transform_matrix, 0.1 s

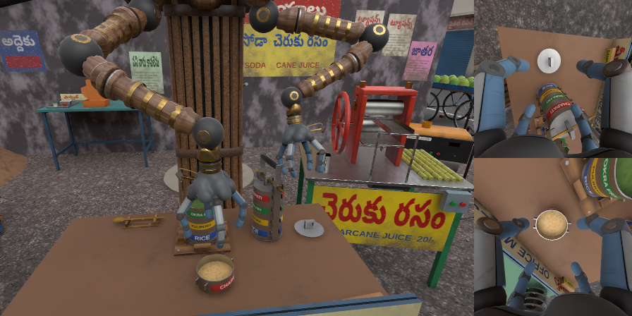R 672 -3 195, 4 2 -100, -18 98 1, 129, tips 0 -74 179, 74 0 179, 0 74 179, -74 -1 179. L 395 353 239, 34 12 -93, 61 73 31, 129, tips 0 74 179, 74 0 179, 0 -74 179, -74 0 179. Base. Camera 1343 -14 680, -92 11 -37, 11 99 0
right matrix: -0.982 -0.183 0.038 0.672 -0.182 0.983 0.022 -0.003 -0.042 0.014 -0.999 0.195; gripper: 0.129; thumb: 0.000 -0.074 0.179; index: 0.074 0.000 0.179; middle: 0.000 0.074 0.179; ring: -0.074 -0.001 0.179
left matrix: -0.717 0.611 0.336 0.395 0.676 0.726 0.122 0.353 -0.170 0.315 -0.934 0.239; gripper: 0.129; thumb: 0.000 0.074 0.179; index: 0.074 0.000 0.179; middle: 0.000 -0.074 0.179; ring: -0.074 0.000 0.179
base: 0.000 0.000 0.000

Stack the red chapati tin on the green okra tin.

right matrix: -0.959 -0.285 0.007 0.678 -0.285 0.959 0.007 -0.001 -0.009 0.005 -1.000 0.140; ring: -0.073 -0.001 0.179
left matrix: -0.717 0.611 0.336 0.396 0.676 0.726 0.121 0.353 -0.170 0.314 -0.934 0.239; index: 0.075 0.000 0.179; middle: 0.000 -0.075 0.179; ring: -0.075 0.000 0.179
